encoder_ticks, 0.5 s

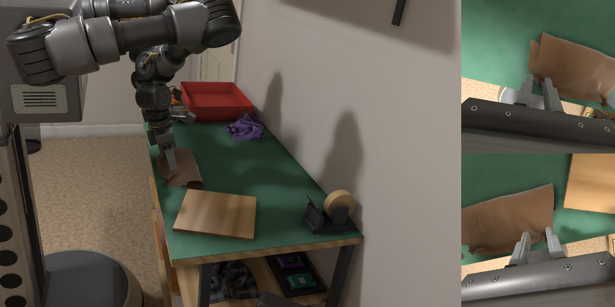R joints 106 0 -128 139 -62 -27 44, 365 -122 63, 25 -1 -97, -3 -100 0, 29. L joints 102 -7 -119 132 -70 -21 49, 363 52 64, 25 -1 -97, 6 -100 3, 20. Torso joints 676. Base. Camera 212 -1134 608, 28 85 -44, 96 -27 8
3250,2045,589,3627,1341,1744,2544,29,3204,1974,698,3545,1257,1806,2605,20,676,0,0,2048

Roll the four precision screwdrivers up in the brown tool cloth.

3294,2098,665,3505,1389,1959,2382,41,3232,2148,727,3544,1331,1891,2601,52,674,0,0,2048
